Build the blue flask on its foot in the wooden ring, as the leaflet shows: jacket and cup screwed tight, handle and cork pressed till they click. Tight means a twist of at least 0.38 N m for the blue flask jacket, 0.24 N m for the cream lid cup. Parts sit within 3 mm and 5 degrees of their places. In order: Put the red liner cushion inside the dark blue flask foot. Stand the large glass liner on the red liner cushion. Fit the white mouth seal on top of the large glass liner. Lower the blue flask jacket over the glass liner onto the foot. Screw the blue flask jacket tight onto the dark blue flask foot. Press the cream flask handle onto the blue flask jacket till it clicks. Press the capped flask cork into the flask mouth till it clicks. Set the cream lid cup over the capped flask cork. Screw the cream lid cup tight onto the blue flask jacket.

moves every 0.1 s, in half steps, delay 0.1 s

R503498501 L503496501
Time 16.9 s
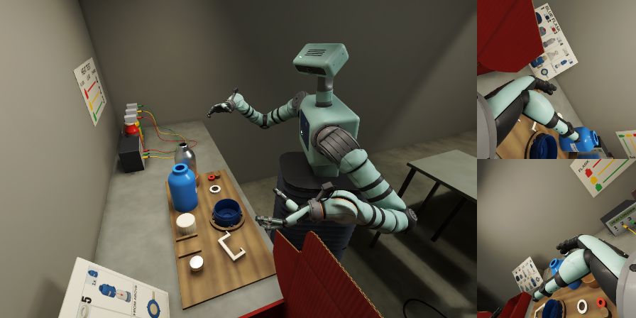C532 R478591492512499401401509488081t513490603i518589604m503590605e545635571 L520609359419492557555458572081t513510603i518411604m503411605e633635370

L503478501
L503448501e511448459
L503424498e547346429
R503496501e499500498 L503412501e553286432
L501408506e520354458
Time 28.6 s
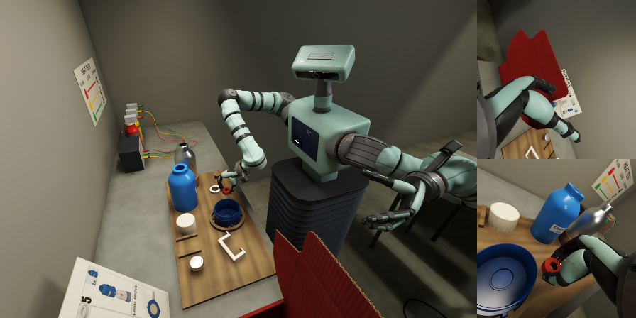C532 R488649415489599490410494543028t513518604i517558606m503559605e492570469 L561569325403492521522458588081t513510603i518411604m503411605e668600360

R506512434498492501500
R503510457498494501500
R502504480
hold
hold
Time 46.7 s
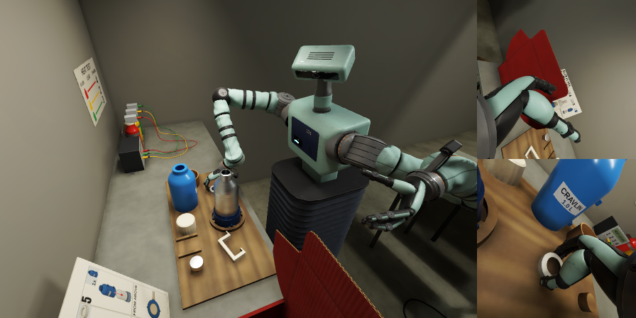C532 R472669447500600500400500497046t513510604i518568605m503569605e481573500 L561569325403492521522458588081t513510603i518411604m503411605e668601360

R505432497500496500500
R510410490500492500500
R514400480500488500500
R517398474500486500500
R519398468502484499500
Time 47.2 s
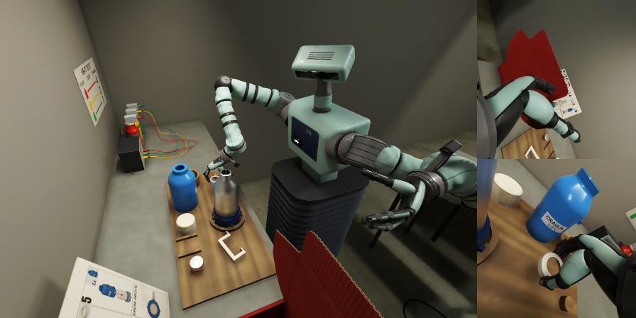C532 R474647443499600499400499490046t513510604i518568605m503569605e486556504 L561569325403492521522458588081t513510603i518411604m503411605e668601360

R520400463502480499500
R522402459500478500500
R523404456500476500500
R523408452499476498500
R524412446499476498500
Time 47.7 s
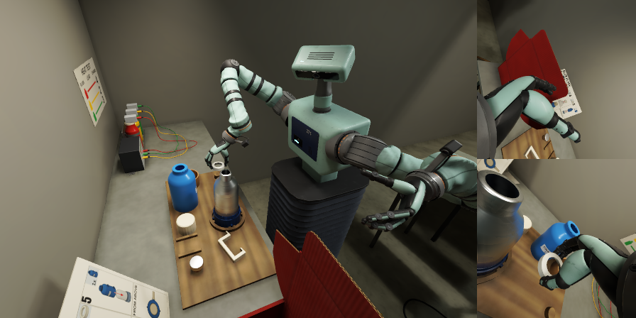C532 R480621432500600500404500471046t513510604i518568605m503569605e494542505 L561569325403492521522458588081t513510603i518411604m503411605e668601360

R526418437500478500500
R525430428500482500500
R524448421498484501500
R520466423498488501500
R514484441497492499500
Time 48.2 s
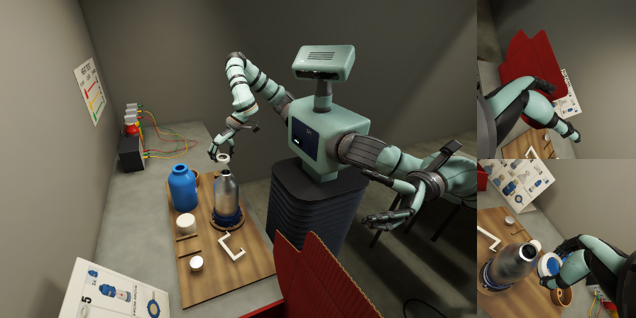C532 R486603412500600501411500454046t513510604i518568605m503569605e499537492 L561569325403492521522458588081t513510603i518411604m503411605e668600360

R510496462497494499500
R506500483
hold
hold
R499496503
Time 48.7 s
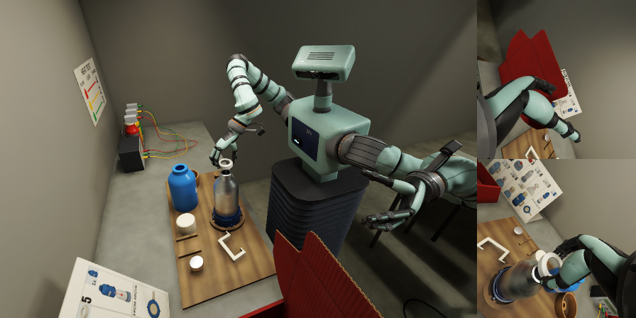C532 R488602404500600500413500451046t513510604i518568605m503569605e499538488 L561569325403492521522458588081t513510603i518411604m503411605e668600360

hold
R501500502
R503516505503500501500
R504532507
R503532505502500499500
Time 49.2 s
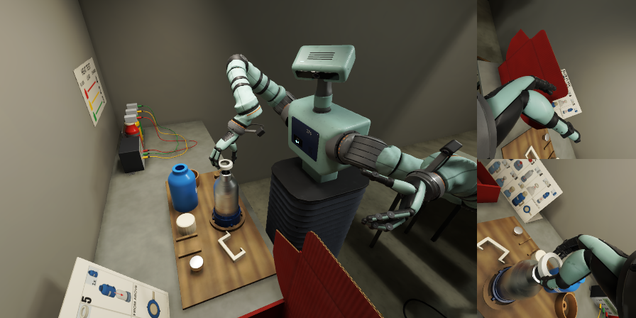C532 R488605404500600501413500451046t513510604i518568605m503569605e498539487 L561569325403492521522458588081t513510603i518411604m503411605e668601360

R502526503
R500518504
R500512504
R501510502
R501508502
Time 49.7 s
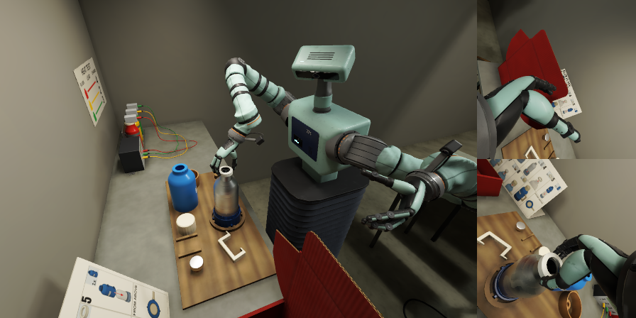C532 R488612405500600501413501451046t513510604i518568605m503569605e497542485 L561569325403492521522458588081t513510603i518411604m503411605e668601360

R501504502
hold
hold
hold
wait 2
R503496505
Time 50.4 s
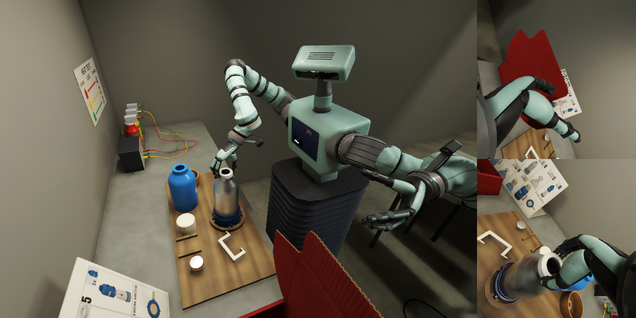C532 R488613404500600501413501451046t513510604i518568605m503569605e497542485 L561569325403492521522458588081t513510603i518411604m503411605e668601360

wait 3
Rt500506500i499496500m500498500
Rt501500500i500499500m500499500
Rt500499500i500501500m500501500
Rt500499500i500502500m500502500
Rt500498500i500503500m500503500
